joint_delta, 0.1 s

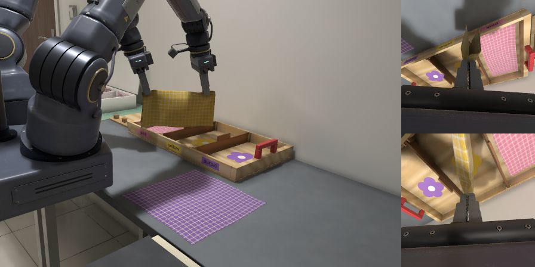R joints -31 50 -16 76 -20 53 60, 587 -56 975, 22 -9 -97, 48 88 3, 2. L joints -19 27 13 118 -48 36 38, 415 39 975, 30 -11 -95, 48 88 6, 2. Torso joints 533. Base. Camera -217 -819 1192, 68 66 -31, 71 -70 6

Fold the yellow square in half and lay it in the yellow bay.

R533550537408490513396498 L459541471462450505650501 B500500500
